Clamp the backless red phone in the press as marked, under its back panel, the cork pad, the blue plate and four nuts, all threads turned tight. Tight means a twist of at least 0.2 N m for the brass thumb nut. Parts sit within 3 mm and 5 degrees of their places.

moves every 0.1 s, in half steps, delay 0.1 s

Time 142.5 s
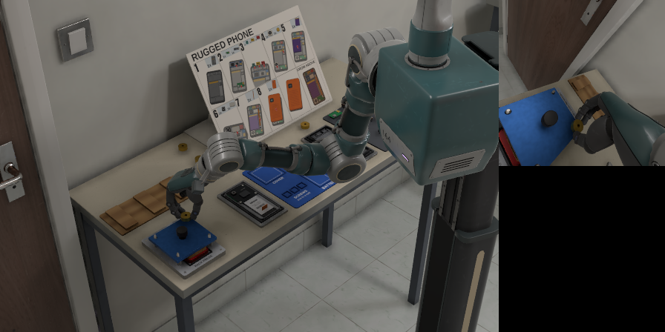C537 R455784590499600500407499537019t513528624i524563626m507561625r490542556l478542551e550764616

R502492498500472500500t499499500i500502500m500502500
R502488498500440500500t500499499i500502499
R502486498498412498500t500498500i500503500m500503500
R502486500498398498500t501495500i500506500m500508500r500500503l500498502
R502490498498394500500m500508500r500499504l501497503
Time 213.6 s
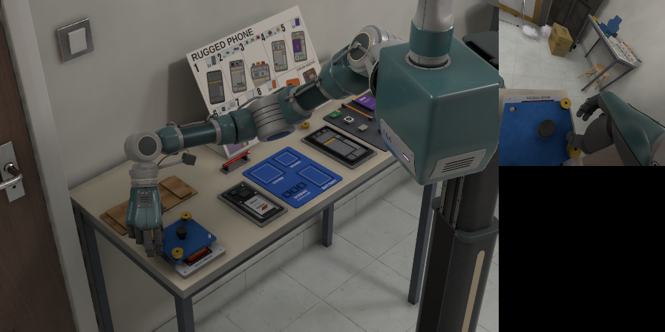C537 R440784564500600500504500400030t525525624i523570626m506571625r490540566l478540559e508741624

R487500524t488497501
R498502528t489493501
R506502528t491489502
R515502524t496485503
R525502518t501483503
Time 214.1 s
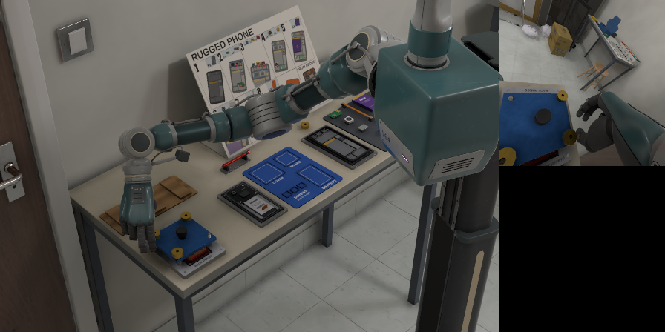C537 R436783568500600500504500400020t509535622i523570626m506571625r490540566l478540559e507740625

R528502510t504484503
R529500498t511489502
R524500485t512497501
R515500479t511503500
R505500477t508506500
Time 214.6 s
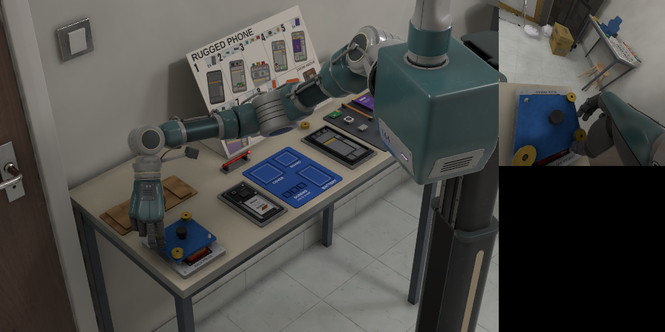C537 R442784569500600500504500400043t513512625i523570626m506571625r490540566l478540559e511741628

R497498477t505509499
R487498483t501511499
R482498490t497510499
R478498497t495509499
R476498505
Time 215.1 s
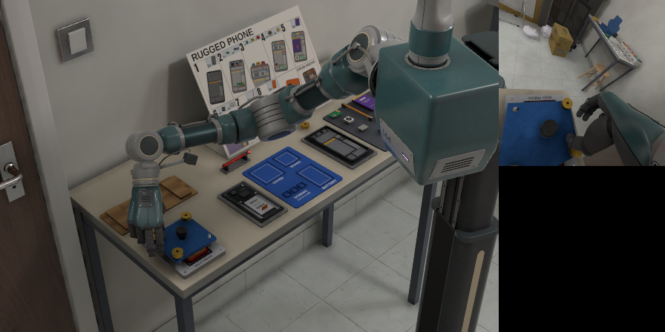C537 R441784565500600500504500400034t525521624i523570626m506571625r490540566l478540559e509741625

R480498516t491501500
R488500524t490496501
R498500528t490493501
R504502528t492488502
R505502522t496484503
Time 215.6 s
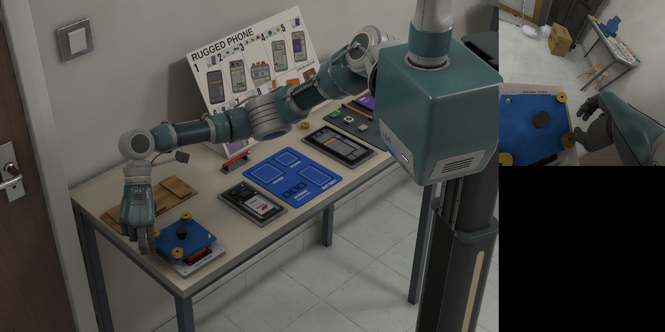C537 R436783567500600499505499400019t512536621i523570626m506571625r490540566l478540559e507740625

R507502514t500481504
Rt503481503
Rt507486502
Rt509492501
Rt507498501
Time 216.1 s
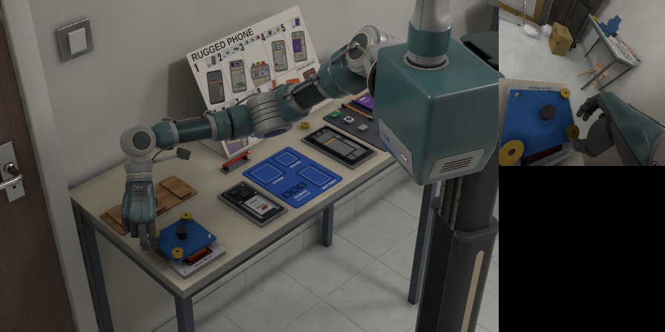C537 R437784570500600500505500400039t509516625i523570626m506571625r490540566l478540559e508740626

R510498502t506502500
R519498506t504505500
R524498503t503507500
R524498493t502508500
R518498484t500508499
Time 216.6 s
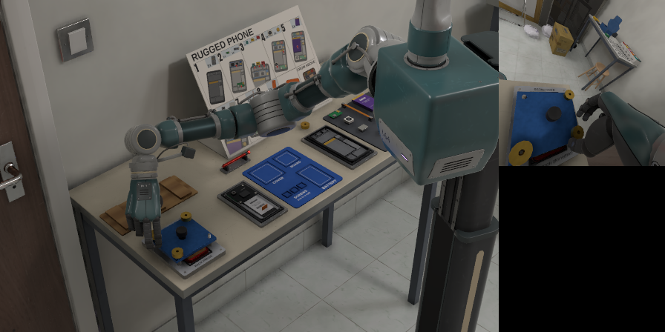C537 R440784571500600500504500400039t517516625i523570626m506571625r490540566l478540559e510740628

R513500480t499508499
R505500477t498508499
R497498475t497509499
R486498479t496508498
R481498485t495506498
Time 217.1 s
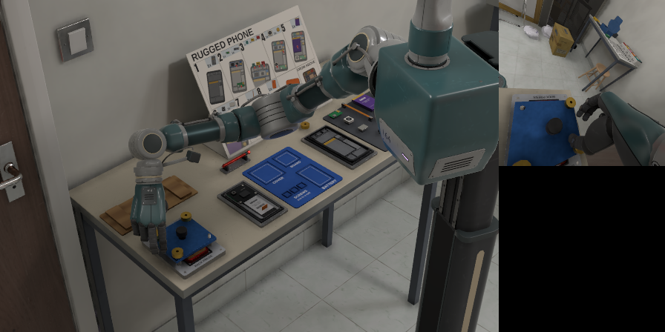C537 R442784566500600500504500400033t519522625i523570626m506571625r490540566l478540559e510742627

R487492483t494502499
R494490482t495499500
R482490496t499497501
R468494515t501496501
R474498535t502496501
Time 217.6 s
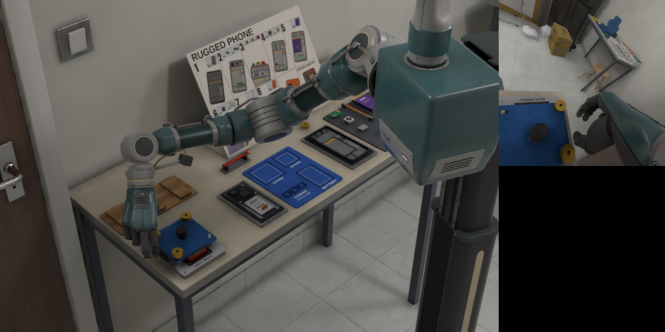C537 R437782563500600500505500400028t513527624i523570626m506571625r490540566l478540559e505739622

R492498547
R518498547
R535498535
R531498519
hold
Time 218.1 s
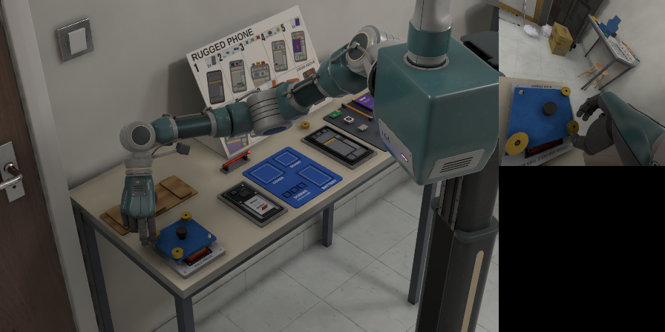C537 R437782573500600500504500400032t515524624i523570626m506571625r490540566l478540559e508739628

hold
hold
hold
R504498501
R504498501500498500500t500501500i500499500m500499501
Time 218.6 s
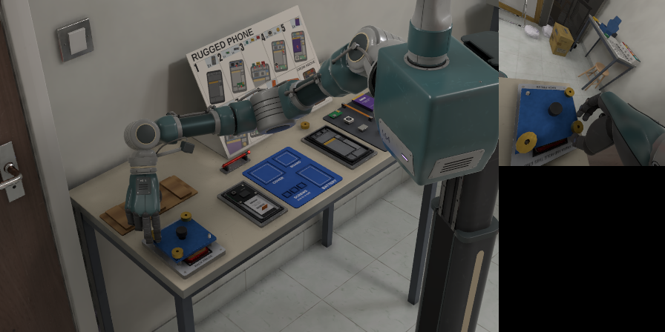C537 R439782574500600500505500400032t515524624i523570626m506571625r490540566l478540559e509739629

R502498498500490500500
R503498497500480500500m500499500
R502500498500468500500
R502502498500456500500
R502504498500440500500
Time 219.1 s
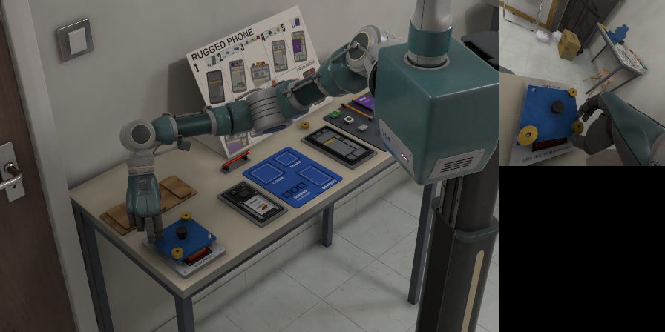C537 R439782574500600500522500403030t515524624i523569626m506569625r490540566l478540559e505737626

R505504497500430500500
R502502498500442500500
R502502498500464500500
R504500501500482500500
hold
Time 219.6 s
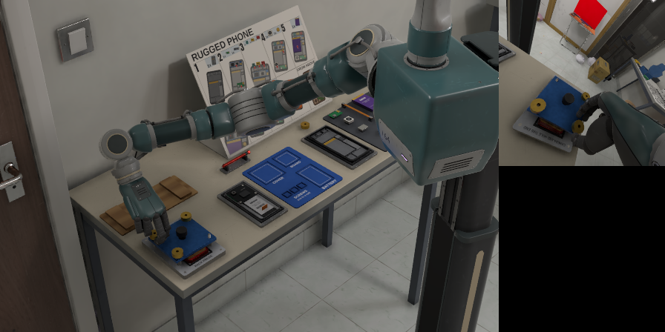C537 R439784574500600499564500423030t515524624i523569626m506570625r490540566l478540559e497732617

hold
hold
hold
R500500498502502498500t500505500i500494500m500495500
R498500500502504498500
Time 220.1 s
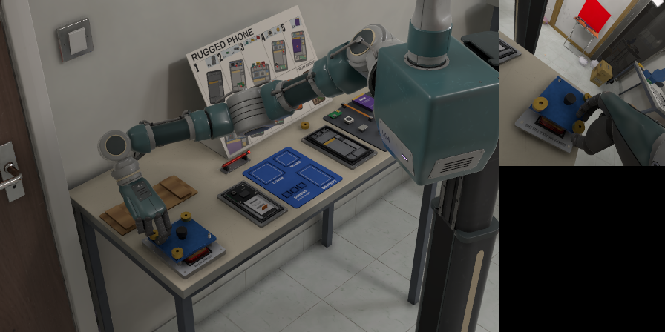C537 R439784574500600500565500424028t515525624i523568626m506569625r490540566l478540559e496732617

R500500500500506500500t500505500i500494500
R502500500500510500500t500499500i500494500m500495500
R504498499500518500500i500499499
R502498498500530500500t500502500i500497499m501500500
R502500500500558502500t501510498i499496499m500499499r500500499
